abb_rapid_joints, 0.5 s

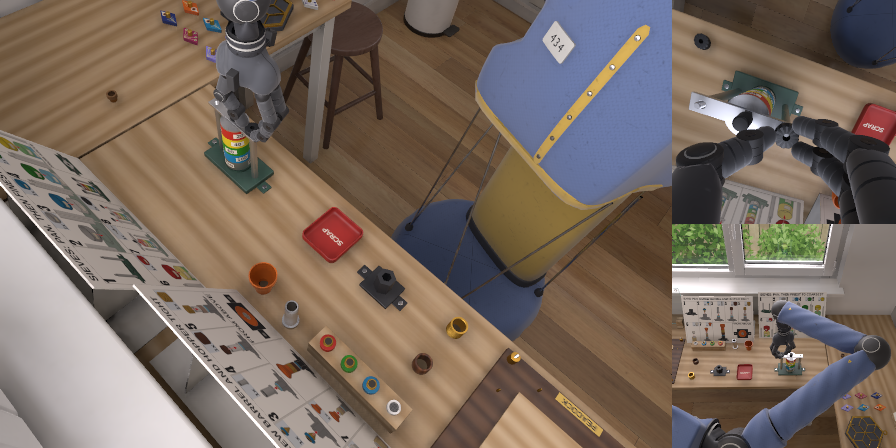R joints 121 43 -117 119 -75 16 40, 665 -233 917, 0 0 -100, -55 84 0, 16, tips 0 -20 177, 15 18 177, -15 19 177. Torso joints 561. Base. Camera 894 359 1621, -33 -41 -85, -87 48 11
MoveAbsJ [120.7,42.9,-117.2,119.2,-74.9,16.4,39.8], vmax, fine, tool0;
g_MoveTo 16.0;
Set_thumb [0.0,-19.8,176.8];
Set_index [15.2,18.1,177.5];
Set_middle [-15.2,19.4,177.5];
Set_torso [560.9];
Set_base [0.0,0.0,0.0];

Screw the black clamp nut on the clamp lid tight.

MoveAbsJ [118.7,43.4,-114.3,119.3,-77.0,16.1,95.0], vmax, fine, tool0;
g_MoveTo 1.4;
Set_thumb [0.0,-10.1,173.5];
Set_index [15.2,13.2,175.9];
Set_middle [-15.2,12.9,175.2];
Set_torso [559.8];
Set_base [0.1,0.0,0.0];
